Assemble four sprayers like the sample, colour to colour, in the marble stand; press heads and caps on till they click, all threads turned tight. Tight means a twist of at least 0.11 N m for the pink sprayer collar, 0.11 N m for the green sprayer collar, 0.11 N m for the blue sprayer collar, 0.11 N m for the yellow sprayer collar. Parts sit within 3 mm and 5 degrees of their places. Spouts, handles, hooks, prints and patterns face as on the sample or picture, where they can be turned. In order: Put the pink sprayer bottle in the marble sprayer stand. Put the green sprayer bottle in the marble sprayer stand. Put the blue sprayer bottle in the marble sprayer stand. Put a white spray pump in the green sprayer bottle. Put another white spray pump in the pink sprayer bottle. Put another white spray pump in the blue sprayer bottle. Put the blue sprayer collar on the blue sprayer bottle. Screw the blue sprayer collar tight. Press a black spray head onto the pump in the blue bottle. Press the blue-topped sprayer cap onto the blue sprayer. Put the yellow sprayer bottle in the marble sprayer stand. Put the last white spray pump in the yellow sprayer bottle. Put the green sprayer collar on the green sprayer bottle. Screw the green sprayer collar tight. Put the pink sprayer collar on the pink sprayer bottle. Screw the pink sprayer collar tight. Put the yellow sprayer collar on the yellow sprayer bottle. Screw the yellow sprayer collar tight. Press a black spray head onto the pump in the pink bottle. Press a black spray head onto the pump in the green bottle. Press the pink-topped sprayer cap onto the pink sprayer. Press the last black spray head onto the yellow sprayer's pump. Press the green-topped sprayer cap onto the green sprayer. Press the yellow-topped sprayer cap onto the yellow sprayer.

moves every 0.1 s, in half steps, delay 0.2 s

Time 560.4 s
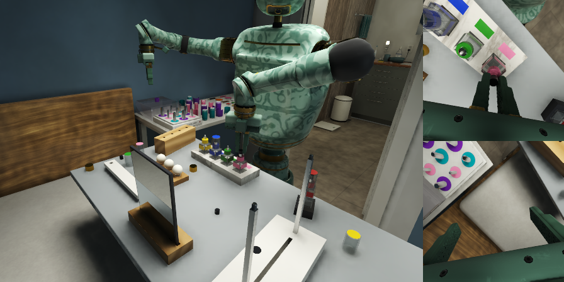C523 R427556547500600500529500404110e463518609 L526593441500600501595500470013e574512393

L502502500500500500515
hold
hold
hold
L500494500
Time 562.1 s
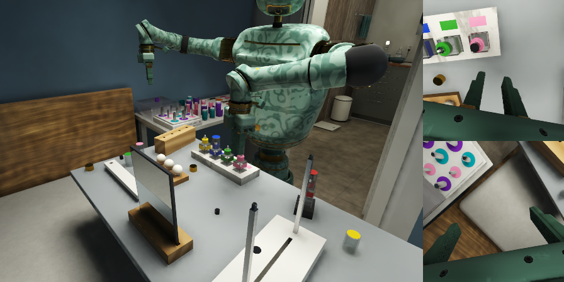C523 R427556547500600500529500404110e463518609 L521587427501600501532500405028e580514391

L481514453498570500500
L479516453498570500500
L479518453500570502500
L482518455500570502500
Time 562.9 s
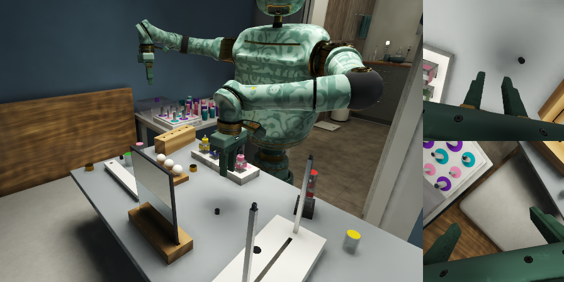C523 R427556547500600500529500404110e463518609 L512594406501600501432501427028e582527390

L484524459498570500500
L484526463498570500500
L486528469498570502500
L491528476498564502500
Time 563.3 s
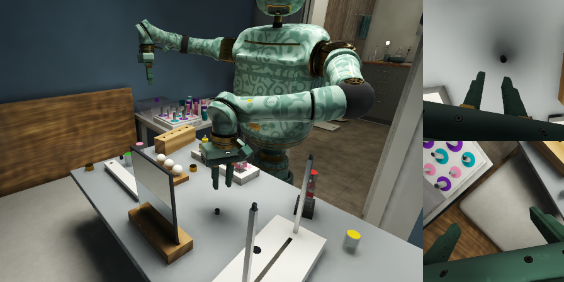C523 R427556547500600500529500404110e463518609 L508600397501600501404501472028e580533392

L495526488498544500500
L498520496500522500500
L500510500
hold
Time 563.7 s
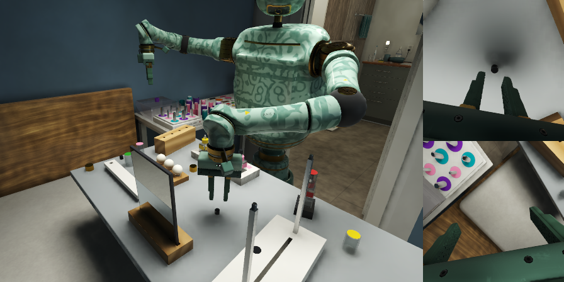C523 R427556547500600500529500404110e463518609 L506607392500600500401500513028e578539394

hold
L498520500498500500504
L496540500
L498542502
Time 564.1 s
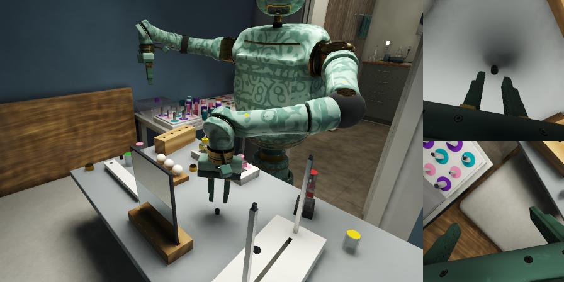C523 R427556547500600500529500404110e463518609 L506609392500600500401500513032e577540394

L502534500
L502524500
L500514500
hold
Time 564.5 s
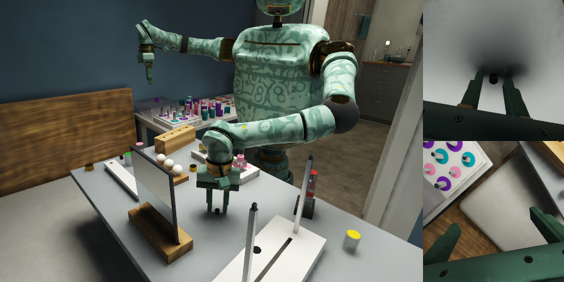C523 R427556547500600500529500404110e463518609 L506616392500600500401500513032e576544396

L500500502
hold
L502500500
hold
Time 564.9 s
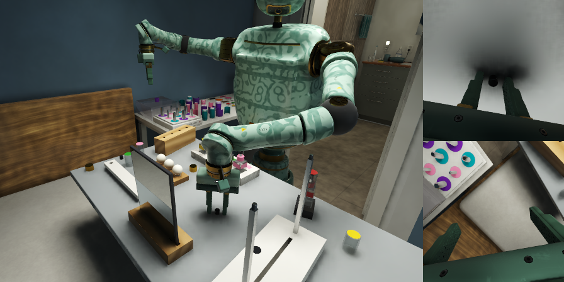C523 R427556547500600500529500404110e463518609 L506617393500600499401500513032e576545396

hold
L500498500500500500468
hold
hold
hold
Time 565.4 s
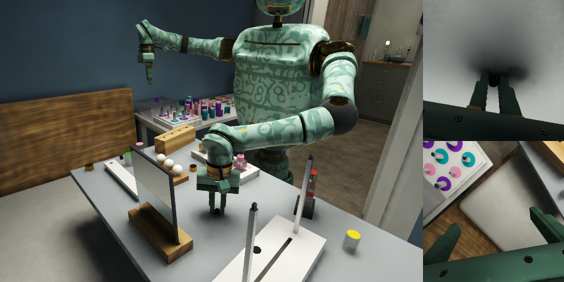C523 R427556547500600500529500404110e463518609 L506617393500600500401500513013e576545396

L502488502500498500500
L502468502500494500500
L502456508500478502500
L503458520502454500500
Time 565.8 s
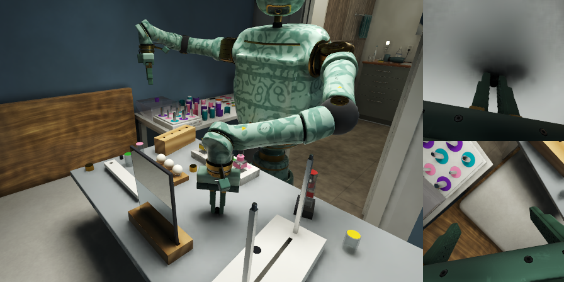C523 R427556547500600500529500404110e463518609 L506614393500600499401500511013e577543395

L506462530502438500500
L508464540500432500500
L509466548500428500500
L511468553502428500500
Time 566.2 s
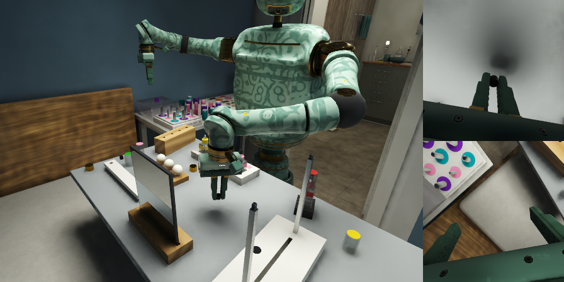C523 R427556547500600500529500404110e463518609 L507606398499600500403499475013e578539394

L511470555502430500500
L511470555502430500500
L509470558502428500500
L509472560502428500500
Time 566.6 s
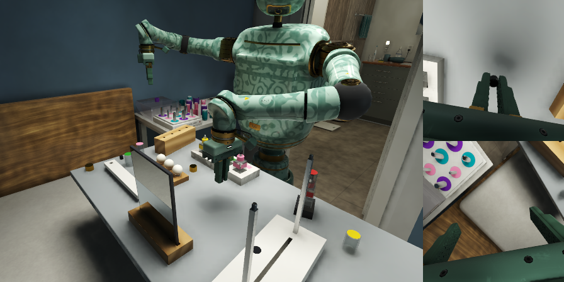C523 R427556547500600500529500404110e463518609 L509600409499600499430499429013e579534392

L511476559502430500500
L511476559502430500500
L511476559502428500500
L509476560502428500500
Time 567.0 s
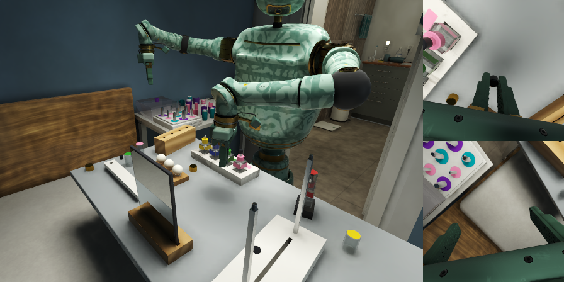C523 R427556547500600500529500404110e463518609 L511594422499600499477499403013e576527392

L509478558502430500500
L511480557502430500500
L511484555502428500500
L509486554502428500500
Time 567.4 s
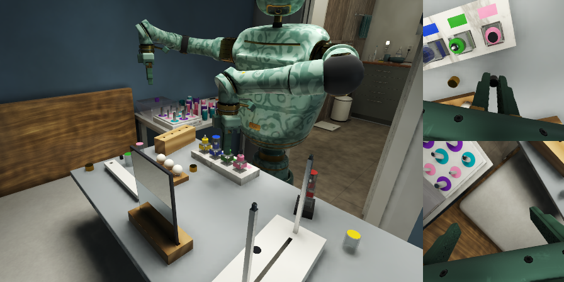C523 R427556547500600500529500404110e463518609 L513589435500600500530500405013e571520394

L509488552500430500500
L509492548500430500500
L508500542502432500500
L506506530502440500500
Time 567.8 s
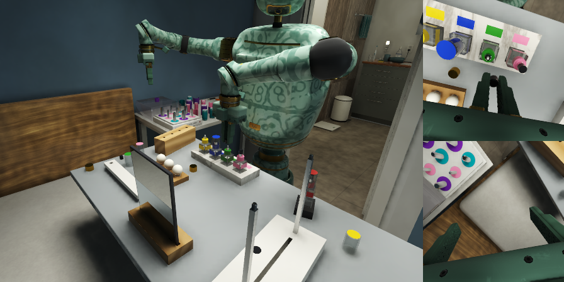C523 R427556547500600500529500404110e463518609 L515586448500600499580500439013e563510398

L503510518500456500500
L502514508500476500500
L502510502500490502500
hold
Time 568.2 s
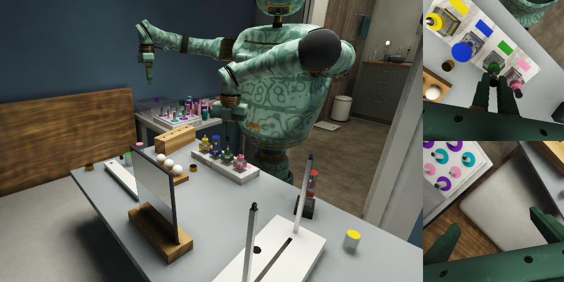C523 R427556547500600500529500404110e463518609 L516588452500600500595499468013e560508401

hold
L500500500
hold
L500504498
L502510498
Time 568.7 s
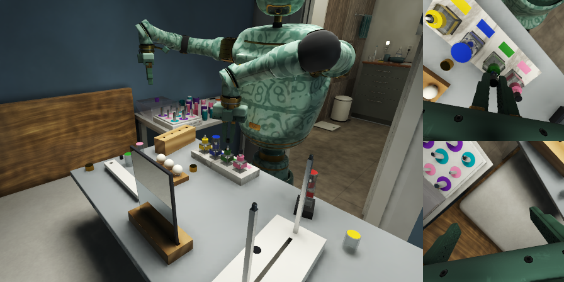C523 R427556547500600500529500404110e463518609 L516589453500600500596500470013e560509401

L502514498
L500512500
L500508500
L500508500
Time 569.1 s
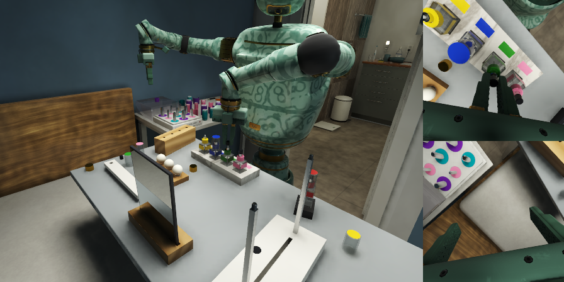C523 R427556547500600500529500404110e463518609 L516591452500600500596500470013e559510400

L502508500
L502508500
hold
hold
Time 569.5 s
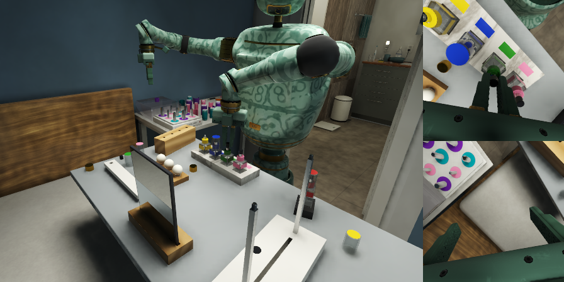C523 R427556547500600500529500404110e463518609 L516593452500600500596500470013e559511400

L500510500
L500514500
L500516500
L500518498
hold
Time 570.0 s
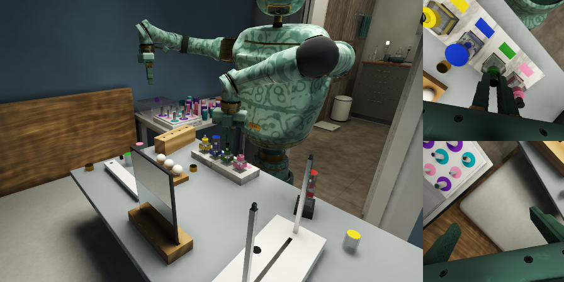C523 R428556547500600500529500404110e463518609 L516594452500600500596500470013e559512400

L500514498
L500508498
L500502498
L500500500
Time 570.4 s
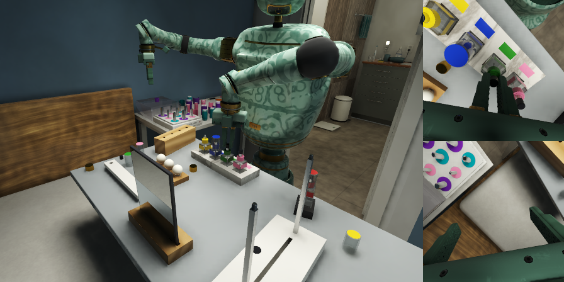C523 R428556547500600500529500404110e463518609 L516594452500600500596500470013e559512400

hold
hold
R500500500500500500460 L500502500500500500515
R500500500500500500460
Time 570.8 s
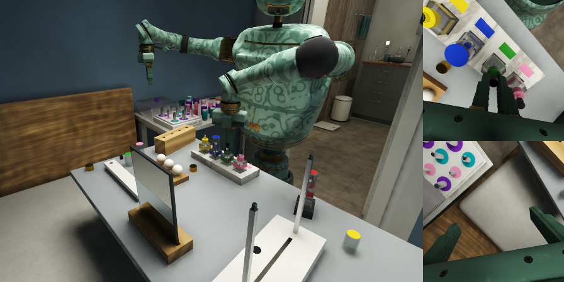C523 R427556547500600500529500404110e463518609 L516594452500600500596500470013e559512400

R500500500500500500460
R502498500500500500481
L502498500
hold
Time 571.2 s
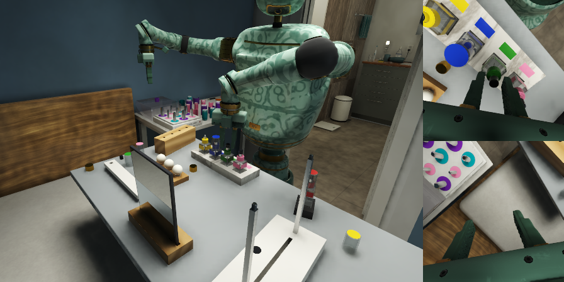C523 R427556547500600500529500404051e463518608 L516594452500600500596500470028e559512400

R499506488500498500500 L500486500
R500518466500494500500 L500464500
R501530442500492500500 L506454494500504500500
R502540418500490500500 L515460483500510500500
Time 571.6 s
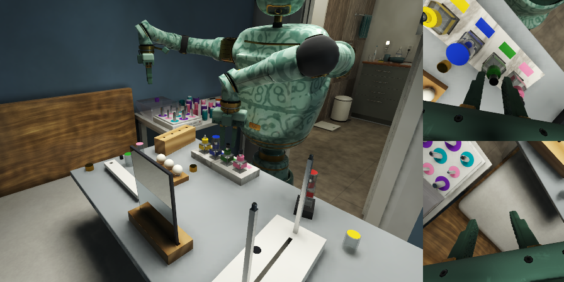C523 R427557545500600500530500405051e462518608 L516592452500600500596500470028e559511400

R503548404500490500500 L528468464500516500500
R503552400500490502500 L543470442500520500500
R501550402500490502500 L556474429500522500500
R503550404498490502500 L562480425500524498500
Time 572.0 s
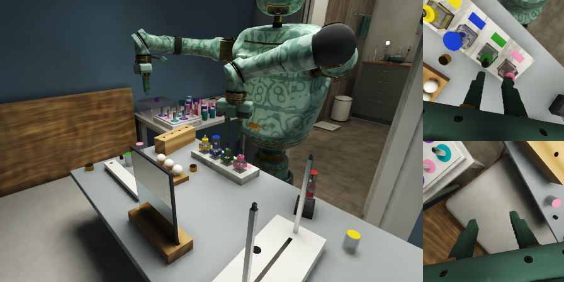C523 R428568524500600501538500408051e452519592 L522582444499600500592501460028e571505395

R503554404498490502500 L562484421498524498500
R501556404498490500500 L562486421498522498500
R501558406498490500500 L562488419500522498500
R501558408500490502500 L564490418500522498500
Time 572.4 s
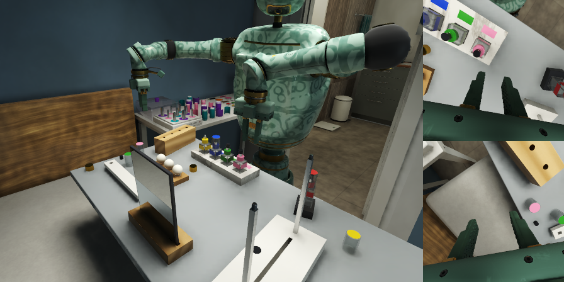C523 R428578505500600500544500410051e446522578 L533579430499600500584501446028e588505390

R502560416500492502500 L564492420498524498500
R500562428498492502500 L560494423498524498500
R499552450498492502500 L549494437500522498500
R501536478 L532496460500518498500
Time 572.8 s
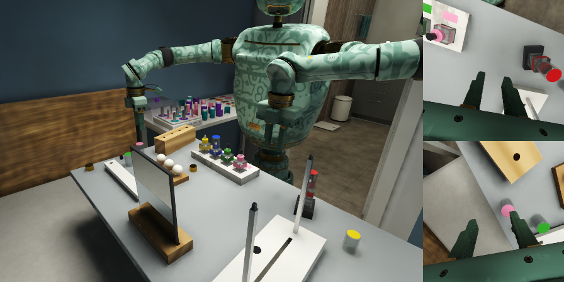C523 R429592485501600501550500414051e444529558 L547577412499600500573501432028e613509389

R500518496 L517498479498510498500
L506500494
R500500500
L500500500500500500500
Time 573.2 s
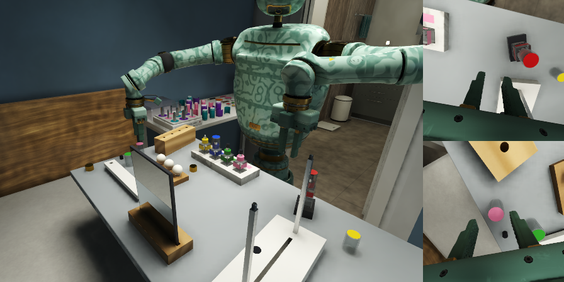C523 R429599481500600500553500415051e445534551 L553576404500600500565500424028e624512391

hold
hold
hold
R500516496
R500534494
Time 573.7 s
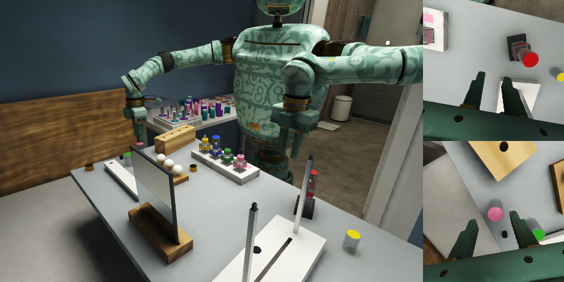C523 R429599480500600500552500415051e445534551 L553576404500600500565500424028e624512391

R500544496
R500546500
R500534502
R502522500
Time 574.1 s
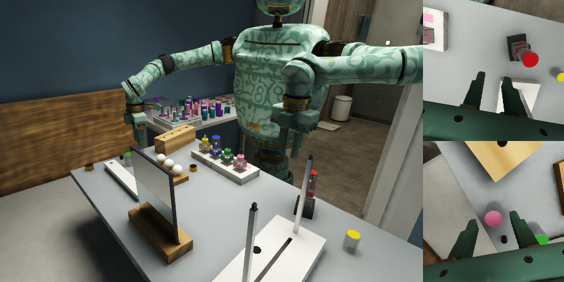C523 R429605479500600500552500415051e446538549 L553576404500600500565500424028e624512391

hold
hold
R500498502
L502500502
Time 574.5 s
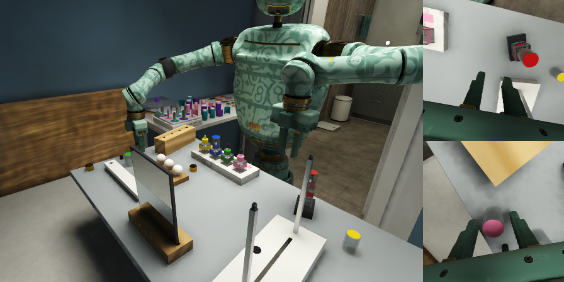C523 R429611479500600500552500415051e447540549 L553576404500600500565500424028e624512391

hold
hold
R500500500500498500460
R500500500500498500460
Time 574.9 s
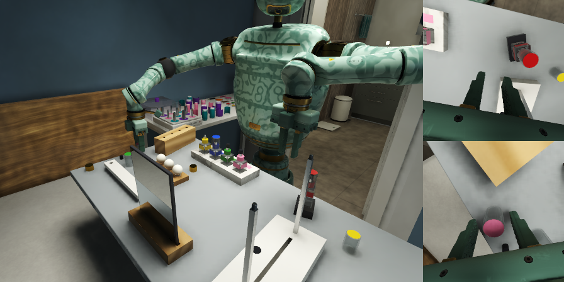C523 R429611480500600500552500415051e446540549 L553576404500600500565500424028e624512391

R500500500500500500469
hold
R502486500
R502462500500498500500
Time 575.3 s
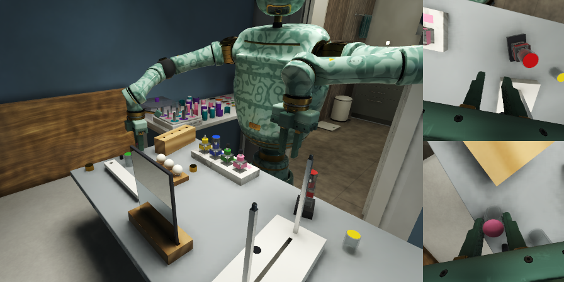C523 R429611479500600500553500415030e447541549 L553576404500600500565500424028e624512391

R512440495500492500500
R528430491500482500500
R549430483500474500500
R571438474502470498500
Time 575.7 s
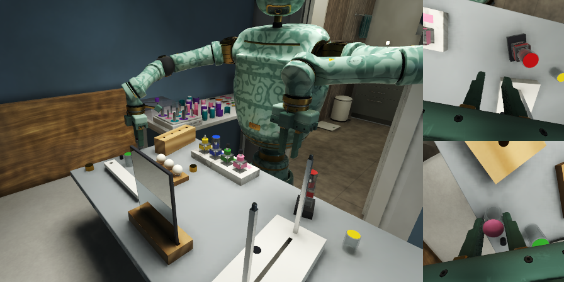C523 R430603479500600500555500417030e446537550 L553576404500600500565500424028e624512391

R584448467502466498500
R592458465500466498500
R596466465500466498500
R598472465500466498500
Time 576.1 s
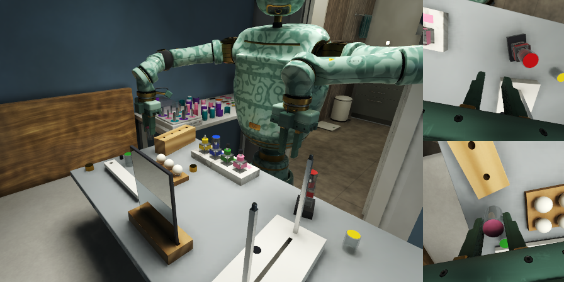C523 R444590474499600500573501431030e445531547 L553576404500600500565500424028e624512391

R600476463500466500500
R600478463500464500500
R598482463500462498500
R596486465500462498500
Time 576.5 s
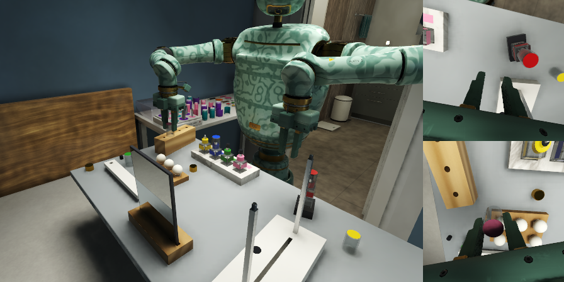C523 R466583467499600500588501452030e446527537 L553576404500600500565500424028e624512391

R579488472500466498500
R547494483500474500500
R522498493500484500500
hold
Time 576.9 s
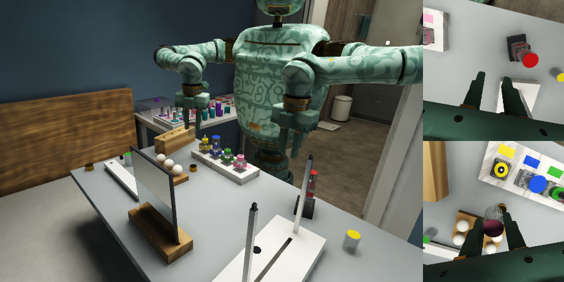C523 R487580459500600500598500481030e452525522 L553576404500600500565500424028e624512391

R502498500
hold
hold
B500500505
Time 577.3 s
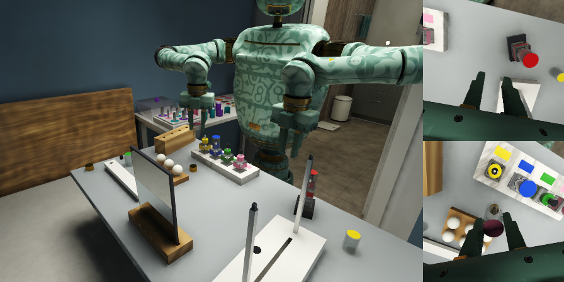C523 R489580458500600500599501486030e452525521 L553576404500600500565500424028e624512391

B500500518
B500500536
B501499550
B501499556
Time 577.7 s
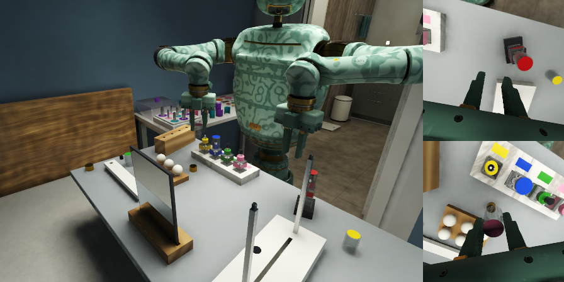C523 R492580454500600500600500491030e452525514 L560576404500600500570500428028e631512394

B500499554
B500500544
B500500528
hold
